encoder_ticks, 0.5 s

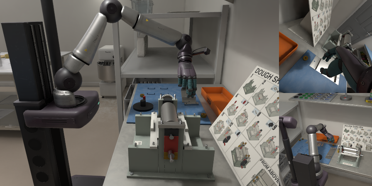R joints -27 37 -16 78 -28 75 109, 589 37 120, -1 -1 -100, 7 -100 1, 30, tips 14 24 125, 24 69 126, 6 69 125, -10 40 66, -21 39 59. Torso joints 574. Base. Camera 450 -843 439, -9 94 -34, 100 8 -2
1746,2471,1869,2934,1726,2898,3286,30,14,24,125,24,69,126,6,69,125,-10,40,66,-21,39,59,574,0,0,2048

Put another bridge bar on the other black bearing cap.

1675,2619,1896,2767,1764,2966,3360,30,14,24,125,24,69,126,6,70,125,-10,40,66,-22,39,59,574,0,0,2048
